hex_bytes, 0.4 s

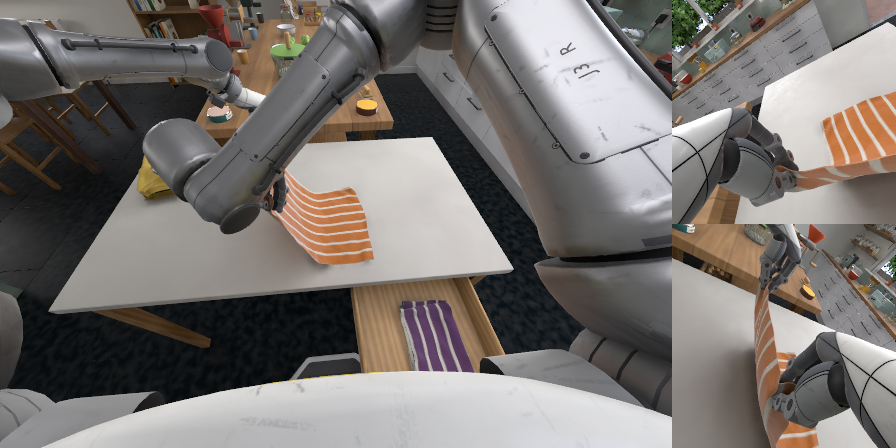R -152 379 335, 0 100 0, 38 0 93, 0, tips 19 50 132, 25 60 136, 6 57 134, -11 53 132. L -188 380 594, 0 100 0, -88 0 -47, 0, tips 18 -48 133, 26 -58 135, 6 -56 135, -11 -52 132. Base. Camera 1412, 0 80 60, 100 0 0

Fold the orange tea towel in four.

97D72981D8098017B1FFF80080080080080080080080080080080080076F979817809801828FFB800800800800800800800800800800800800800800800
